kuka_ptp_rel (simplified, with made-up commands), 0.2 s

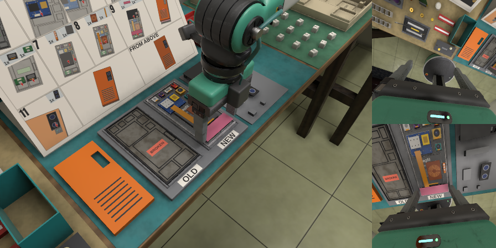R joints 91 55 -98 129 -94 85 -92, 435 -220 40, -1 -1 -100, -23 -97 1, 80. L joints 103 45 -81 113 -74 103 -109, 499 183 234, 0 0 -100, 0 -100 0, 110. Torso joints 530. Camera 306 128 467, 31 -56 -77, -87 -49 1

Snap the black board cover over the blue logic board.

R: PTP_REL {A1 0.41, A2 0.70, A3 0.43, A4 -0.50, A5 0.76, A6 0.42, A7 -1.02}
R: GRIP(82.3)
